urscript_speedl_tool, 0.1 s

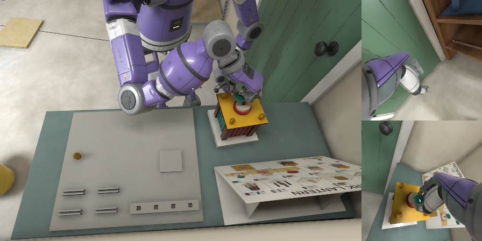R 200 528 370, 0 100 0, 96 0 -28, 25, tips 16 26 124, 24 66 125, 6 67 125, -10 43 56. L 321 1101 722, -8 100 2, -97 -8 24, 40, tips 15 -19 124, 21 -74 125, 4 -74 125, -12 -75 122. Base. Camera 1572, 2 89 46, 100 -2 0

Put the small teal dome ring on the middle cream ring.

speedl(in_tool([0.022, 0.051, 0.021, 0.00, 0.00, 0.00]), a=5) # right
rq_move(226) # right
set_thumb([0.000, 0.000, 0.000]) # right
set_index([0.000, 0.000, 0.000]) # right
set_middle([0.000, 0.000, 0.000]) # right
set_ring([0.000, 0.000, 0.000]) # right
speedl(in_tool([0.000, 0.000, 0.000, 0.00, 0.00, 0.00]), a=5) # left
rq_move(148) # left
set_thumb([0.000, 0.000, 0.000]) # left
set_index([0.000, 0.000, 0.000]) # left
set_middle([0.000, 0.000, 0.000]) # left
set_ring([0.000, 0.000, 0.000]) # left
set_base([0.000, 0.000, 0.00])
